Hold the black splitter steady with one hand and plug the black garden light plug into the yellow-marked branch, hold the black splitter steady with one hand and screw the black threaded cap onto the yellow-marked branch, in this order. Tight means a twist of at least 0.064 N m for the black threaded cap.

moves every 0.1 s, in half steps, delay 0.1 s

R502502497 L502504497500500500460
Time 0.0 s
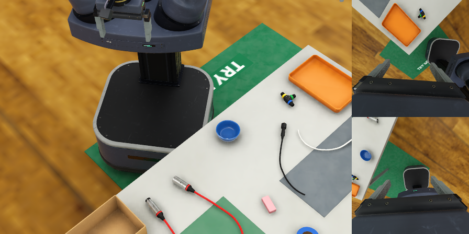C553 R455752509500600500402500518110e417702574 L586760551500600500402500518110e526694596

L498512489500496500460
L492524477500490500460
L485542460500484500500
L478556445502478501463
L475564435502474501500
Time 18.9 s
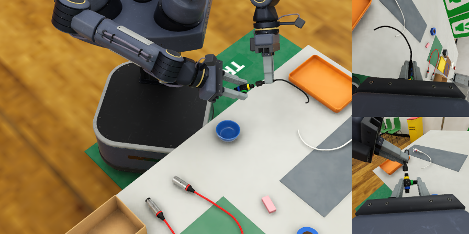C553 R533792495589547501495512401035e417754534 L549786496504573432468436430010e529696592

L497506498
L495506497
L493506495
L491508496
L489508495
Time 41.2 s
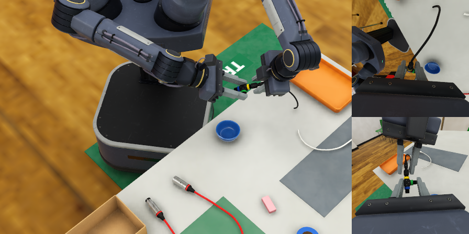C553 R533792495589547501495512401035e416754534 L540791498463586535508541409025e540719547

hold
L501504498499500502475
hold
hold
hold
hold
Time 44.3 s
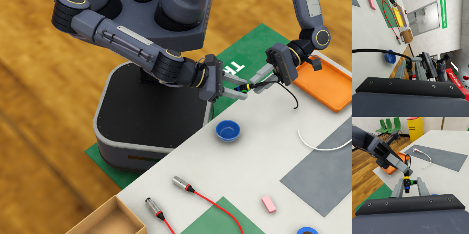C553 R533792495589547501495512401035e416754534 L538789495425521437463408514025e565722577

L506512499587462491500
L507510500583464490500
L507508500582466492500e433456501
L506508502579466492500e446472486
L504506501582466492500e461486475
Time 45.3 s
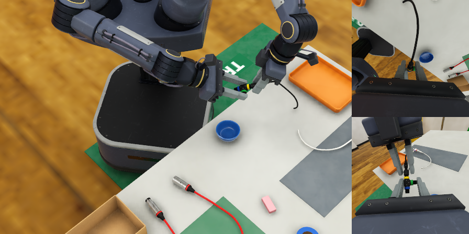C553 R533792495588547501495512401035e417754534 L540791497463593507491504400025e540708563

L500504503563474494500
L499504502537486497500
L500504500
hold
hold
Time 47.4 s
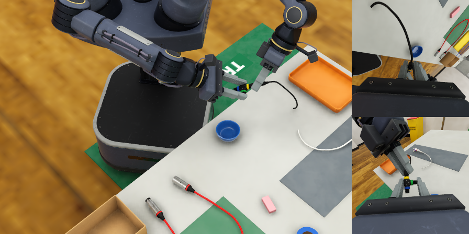C553 R533792495588547501495512401035e417754534 L539791496453580463470446422014e541703576

L499500494420536509500
L497498493415536509500e561540511
L496496495411538508500
L497496498411538508500
L497496498421534508500
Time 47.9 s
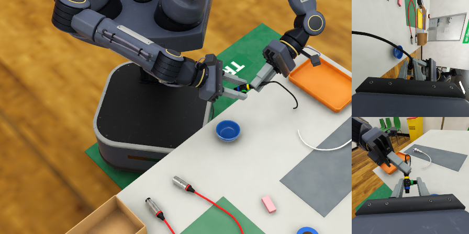C553 R533792495588547501495511401035e417753534 L539789495431534436461408494014e557714579

L497498498434528507511
L498500499462516505500
hold
hold
hold
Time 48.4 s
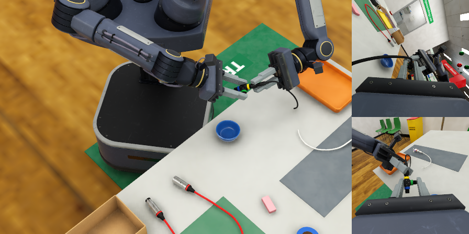C553 R533792495589547501495512401035e416754534 L538788495418501443469416544022e571731576

L502506497500500500500
L502506497504498498500
L502506497527490497500
L502508497552480495500
L502510497575470492500
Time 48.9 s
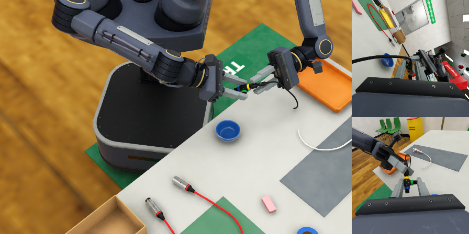C553 R533792495588547501495512401035e416754534 L538789495419506441467413536025e569728576

L505512496587464491500
L506510499589462489500
L506510499583464490500
L507508500582466492500
L507508500579466492500e444468489
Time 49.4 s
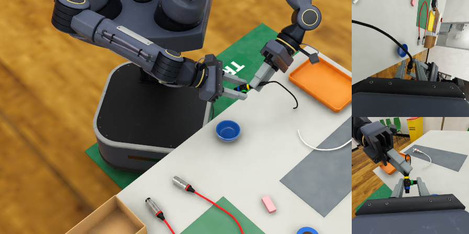C553 R533792495589546501495512401035e417754534 L538790495441558443461418458025e548707579

L506508502580466491500e456480476
L503506502583464490500
L505508503585464491500
L504506505589462492500
L503506507592462492500
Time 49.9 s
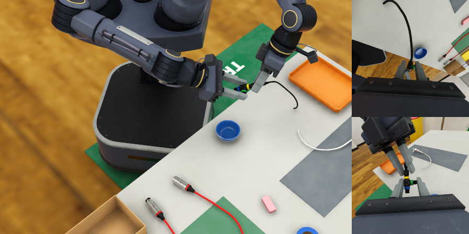C553 R533792495588547501495512401035e417754534 L540791497459590485480475405025e540705569

L501504506583466490500
L500504503569472493500
L500504503540482496500
L500504500516494499500
hold
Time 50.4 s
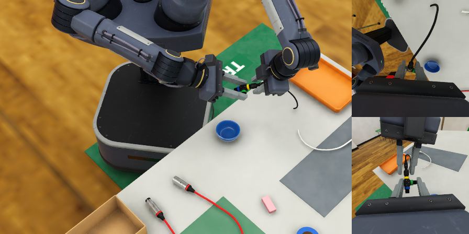C553 R533792495588547501495512401035e416754534 L540791498463586534508539408025e539718547

hold
L502506497502500501475
hold
L502504497500500500500
hold
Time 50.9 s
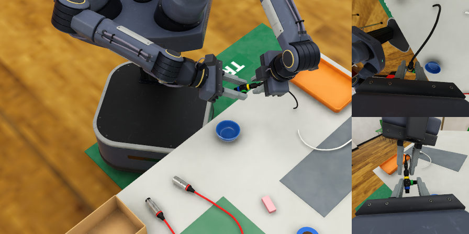C553 R533792495589547501495512401035e416754534 L540791498463586536508541409025e539718546

hold
hold
L502504497497500500500
L502504497478510504500
L502504494452520505500
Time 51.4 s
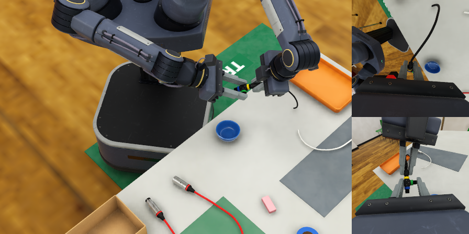C553 R533792495589546501495512401035e416754534 L540791498463587533507538408014e539718547

L500504493428530508500
L500502490414536510500
L500502490413538509500
L500500490415536509500
L500500490420534509500
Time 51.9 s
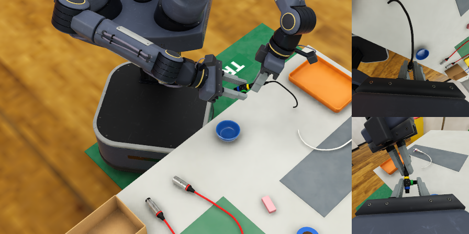C553 R533792495589546502496512401035e416754533 L539791497458588479477467408014e540705569

L499500492425534508500e511492547
L497500493423534509500e529506538
L499498494423534509500e545520530
L499498494421534508500
L496496495417536507500
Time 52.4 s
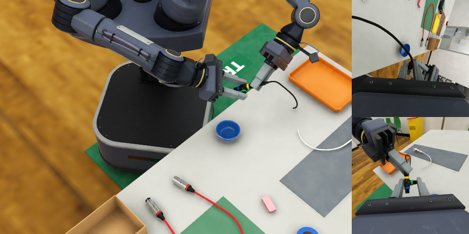C553 R533792495588547501495512401035e417754534 L539790495439553441461415463014e548707580

L495496497411538508500
L497496498415536509500
L498498499428530508511
L498500499453520504500e540554499
L498502499482508502500
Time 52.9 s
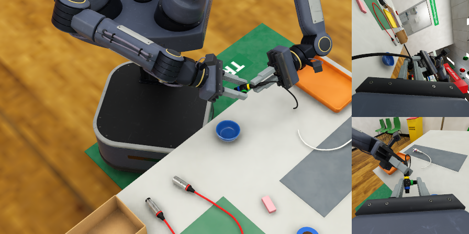C553 R533792495588547501495511401035e416753534 L538789495419504441468414539014e569727577

hold
hold
L503506495518492498500
L503508495545482495500
L502510497569472493500
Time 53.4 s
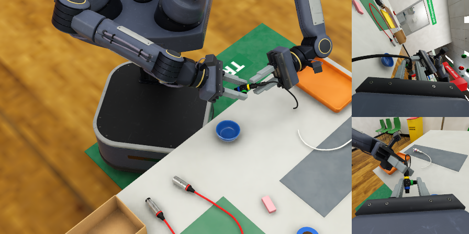C553 R533792495588547501495512401035e416754534 L538789495420507440467412534025e570729577

L504512498585466491500
L506510499589464492500
L506510499585464491500
L506510499580466491500
L507508500580466491500e439462493
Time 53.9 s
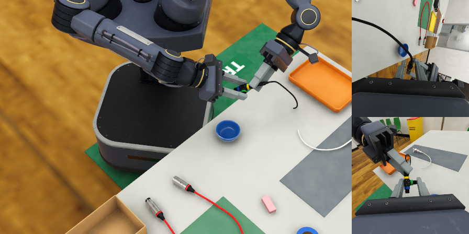C553 R533792495589547501495512401035e416754534 L538790496442559444462420454025e549708580

L506508502579466492500e452476478
L503506502582466492500e469492468
L505508503585466491500
L504506505587462491500
L504506505593460490500
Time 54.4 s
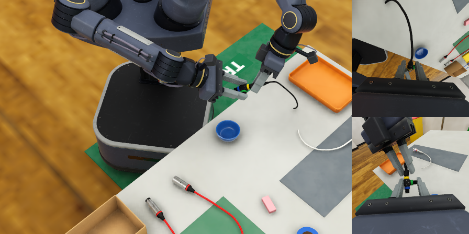C553 R533792495588547501495512401035e417754534 L539791497459591488481479404025e540705570

L502504504587464491500
L500504503575468492500
L500504503548480495500
L500504503521492498500
hold
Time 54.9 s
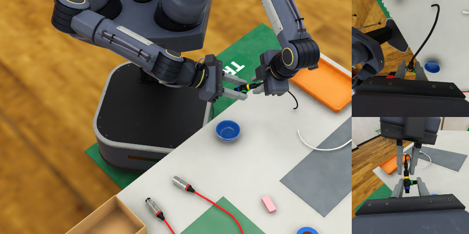C553 R533792495588547501495512401035e417754534 L540791498463586535508540409025e539717548

hold
L501504496500500503475
hold
hold
hold
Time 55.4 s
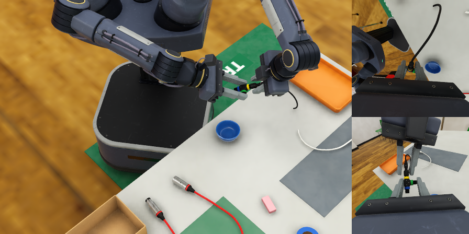C553 R533792495589547501495512401035e416754534 L539791498462586535508541409024e539718547

hold
hold
hold
L502504497484506501500
L502504494460518504500
L502504494435528508500
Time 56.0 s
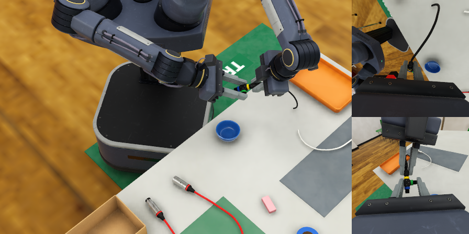C553 R533792495589546501495512401035e416754534 L539791498463587532506536407014e539717548

L501504491417534510500
L501502491410538509500
L500502490413538509500
L500502490418534508500
L500500490421534508500
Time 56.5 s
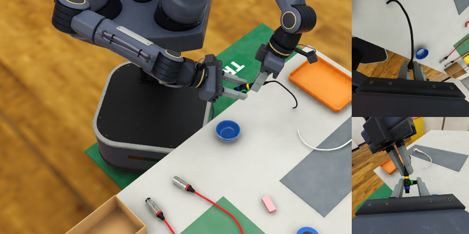C553 R533792495588547502496512401035e417754534 L539791497457588477476465409014e540704572

L500500493424534507500e524502542
L499500492424532507500e544518534
L499498494421534508500
L496496495415536509500
L496496495410538509500e583570498
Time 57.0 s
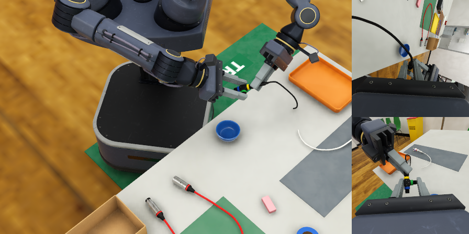C553 R533792495588547501495511401035e417754534 L539790495439552441461415465014e550708580

L498496496413536509500
L498496499424532507500
L498498499445524505511
L498502499472512505500
hold
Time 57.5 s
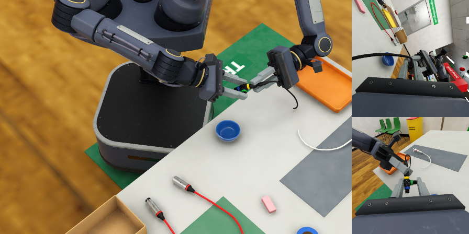C553 R533792495589547501495511401035e416753534 L538788495418503442468414541014e571730577

L501504498500500500500
L502506497514494498500
L503508495538484495500
L503508495562476492500
L502510497580468491500
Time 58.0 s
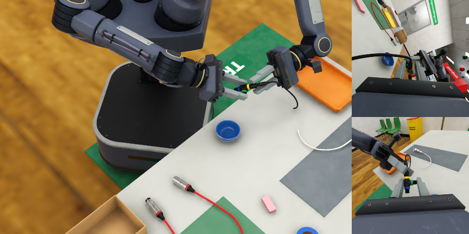C553 R533792495588547501495512401035e416754534 L538789495421509440466411531025e568726578

L504512498590462491500
L506510499585462491500
L507510500581466494500
L507510500579466492500e436460496
L504508501580466491500e446472483
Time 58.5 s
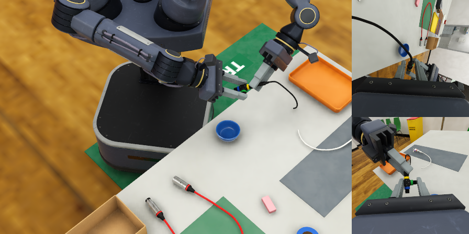C553 R533792495589546501495512401035e417754534 L539790496443561445462421452025e547706580

L502504501582466492500e465488473
L505506503585464491500
L507508505585464491500
L504506505590462491500
L501506506590462491500
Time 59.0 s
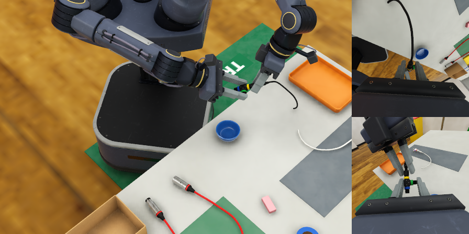C553 R533792495588547501495512401035e417754534 L539791497460591490482481403025e541706568

L499504504580466491500
L500504503561476494500
L502504501531488498500
hold
hold
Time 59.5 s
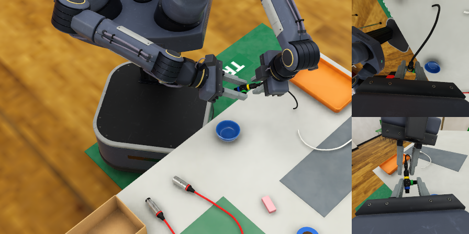C553 R533792495588547501495512401035e416754534 L540791498463586535508541409025e539718547

hold
L501504496499500502475
hold
hold
hold
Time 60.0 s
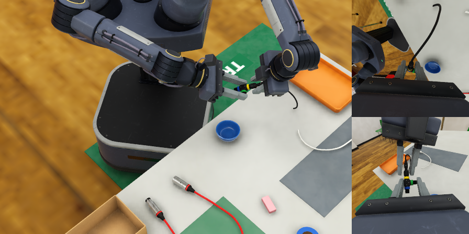C553 R533792495589547501495512401035e416754534 L539791498462586535508541409025e540718547

hold
hold
L502504497492504501500
L502504497468514504500
L502504494442524505500
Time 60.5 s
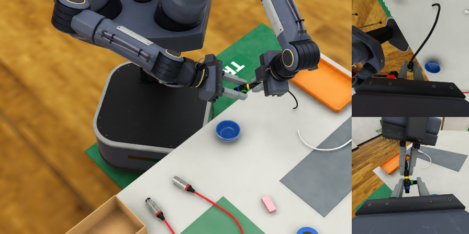C553 R533792495589546501495512401035e416754534 L539791498462587533507538408014e540718548

L501504491421534508500
L500504490411538511500
L501502491411538511500
L500500490415536509500
L500500490421534508500
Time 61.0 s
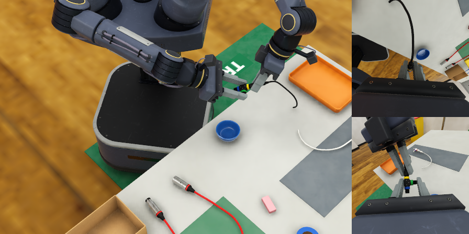C553 R533792495588547502496512401035e417754534 L539791497458588480478469407014e541705571

L499500492424532507500e516498543
L499500492424532507500e538512537
L499498494424532507500
L499498494421534508500e560540508
L496498495414538507500
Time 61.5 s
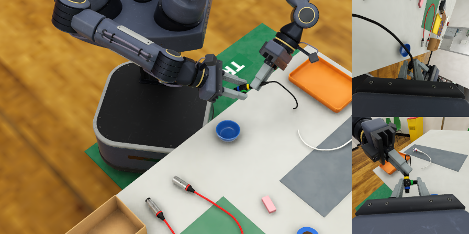C553 R533792495588547501495511401035e417753534 L539790495440554441461416462014e549707580

L498496496411538508500
L497496498421532508500
L498498499438526508511
L498500499465516504500
hold
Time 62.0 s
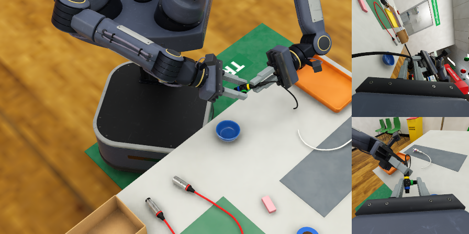C553 R533792495588547501495511401035e416753534 L538789495419505442468413538014e570729577

hold
L500504497500500500500
hold
L502506497507496500500
L502506497528488498500
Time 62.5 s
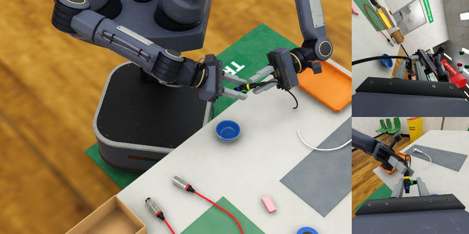C553 R533792495588547501495512401035e416754534 L538788495418501443469416544025e571731577

L505508496555478495500
L505510496577468491500
L504512498589464489500
L504510498587464491500
L506510499582464492500
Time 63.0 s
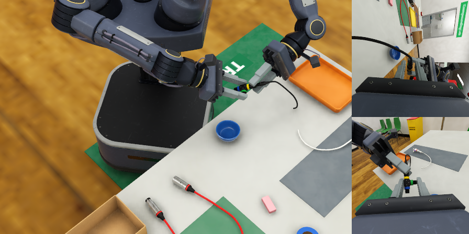C553 R533792495589546501495512401035e416754534 L538790495432538437460409488025e556713579

L507510500580466491500
L506508502579468492500e445470488
L506506502582464492500e455482473
L503506502582464492500
L505508503585464491500
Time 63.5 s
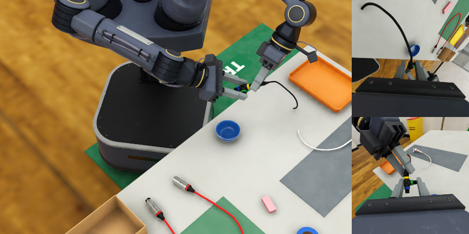C553 R533792495589547501495512401035e417754534 L539791496453581465470448420025e541704576

L504506505590464491500
L503506507593462490500
L501504506583464490500
L500504503566472493500
L500504500538484498500
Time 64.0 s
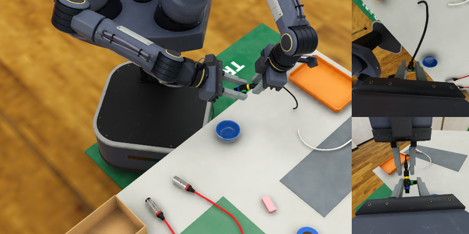C553 R533792495588547501495512401035e417754534 L540791498463590523501525403025e540714553

L500504500
hold
hold
L501504496500500500475
hold
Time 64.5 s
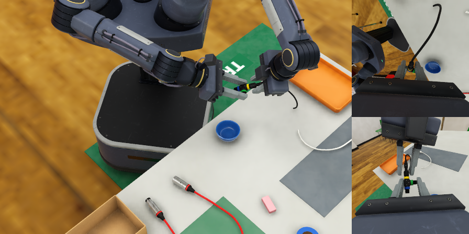C553 R533792495589547501495512401035e416754534 L539791499462586535508540409025e540718547

L502504497
hold
hold
hold
L501504498497502500500
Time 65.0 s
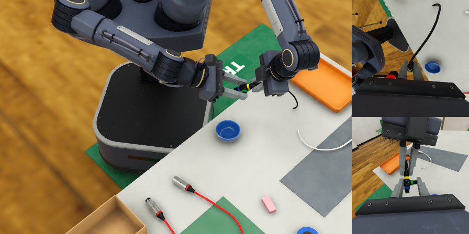C553 R533792495589547501495512401035e417754534 L539791498463586535508540409014e540718547

L502504497476512503500
L502506494449522506500
L501504491427532509500
L500504490411538511500
L500502490410538509500
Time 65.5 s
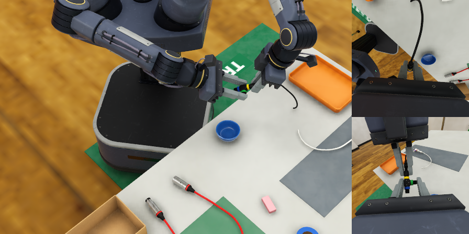C553 R533792495589546502496512401035e416754533 L539791497462592503490499401014e540710559

L501500491415536509500
L500500490418534508500
L499502492421532508500e511492550
L499500492424534507500e531508539
L500500493424534507500e549524528
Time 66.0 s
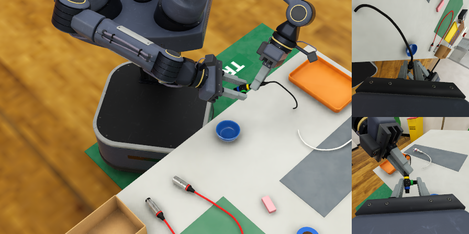C553 R533792495588547501495512401035e417754534 L539791496447570452465430437014e543704578

L499498494421534508500
L496496495414536507500
L495496497411538508500
L495496497415536509500
L497498498430528509511
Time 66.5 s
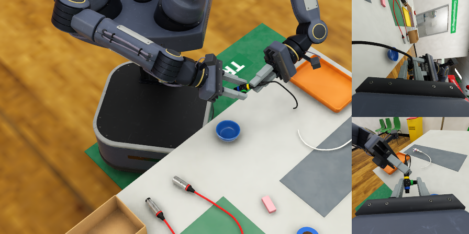C553 R533792495588547501495511401035e417753534 L538789495424519437463408517014e562718579

L498500499458518504500
hold
L500502497497502500500
hold
hold
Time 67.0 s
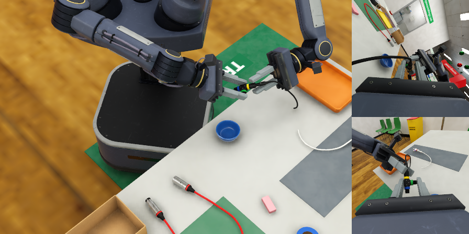C553 R533792495589546501495512401035e416754534 L538788495418501443469416544025e572731577

hold
L502506497521492498500
L502508497548480495500
L501508496570472491500
L504512498587464491500
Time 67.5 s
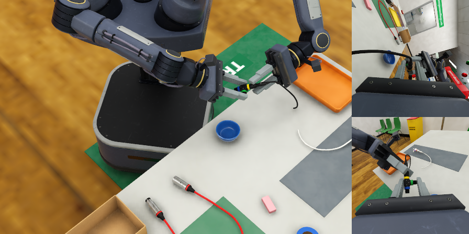C553 R533792495589547501495512401035e416754534 L538789495424516438464409520025e567725578

L506512499589462492500
L506510499585464491500
L506508499580466491500
L507508500577468491500e440464494
L506508502576468493500e453478479
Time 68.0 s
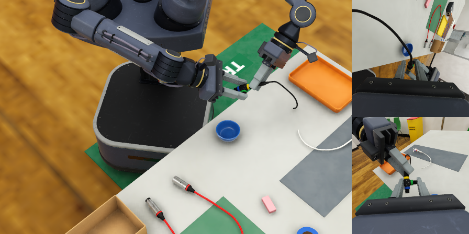C553 R533792495589547501495512401035e417754534 L538791496447569450464429440025e546705580

L503506502581466494500
L505506503585464491500
L505508503589462489500
L502506504593462490500
L501504506586464493500
